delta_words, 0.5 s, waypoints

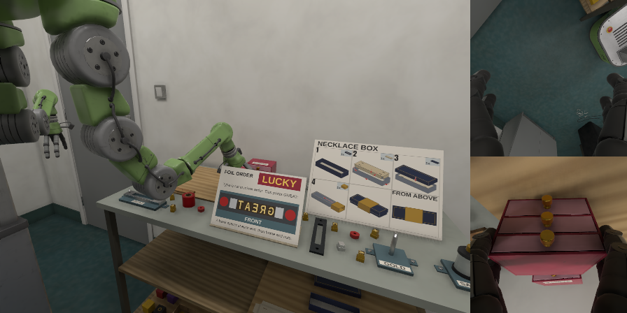R 33 371 921, 33 87 38, -75 0 66, 126, tips 19 -76 145, 18 76 146, -18 74 146, -18 -77 145. L -874 301 1066, 1 100 0, 43 0 -90, 126, tips 18 84 140, 18 -84 141, -18 -84 141, -18 84 141. Base. Camera 456, 0 28 96, 100 -1 0

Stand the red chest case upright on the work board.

R left 11 up 36 near 13t500491496i500509494m500510494r500492495 L right 0 tipaway 0t500500500i500500500m500499499r500500499 B500500500
